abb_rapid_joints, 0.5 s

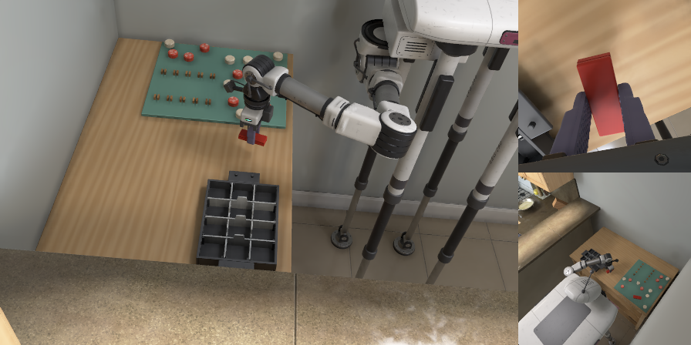R joints -93 99 81 126 77 92 -17, 572 179 85, -1 -1 -100, -30 -95 1, 27. Torso joints 598. Base. Camera 602 1287 1140, -4 -68 -74, -100 -3 8
MoveAbsJ [-92.8,99.2,81.2,126.2,76.6,91.6,-16.7], vmax, fine, tool0;
g_MoveTo 27.0;
Set_torso [597.5];
Set_base [0.0,0.0,0.0];

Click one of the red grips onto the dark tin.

MoveAbsJ [-98.1,98.3,83.7,111.0,79.9,93.5,-1.6], vmax, fine, tool0;
g_MoveTo 1.2;
